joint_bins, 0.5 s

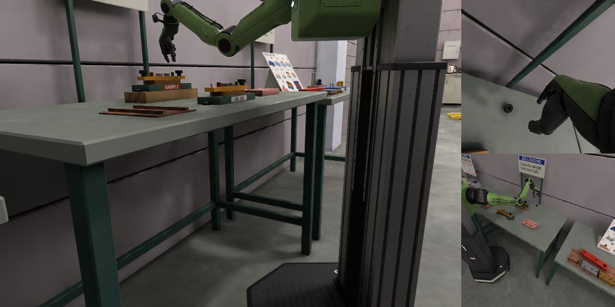R joints 54 43 68 -99 21, 555 -589 1018, -17 -12 -98, 58 -81 -1, 26, tips 14 18 124, 15 76 125, 6 44 74, -10 40 66. Torso joints 648. Base. Camera 271 824 944, 2 -97 -24, -100 -2 -2

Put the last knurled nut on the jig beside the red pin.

123 124 114 148 130 69 128 128 128 128 128 128 128 128 128 128 128 128 128 128 128 128
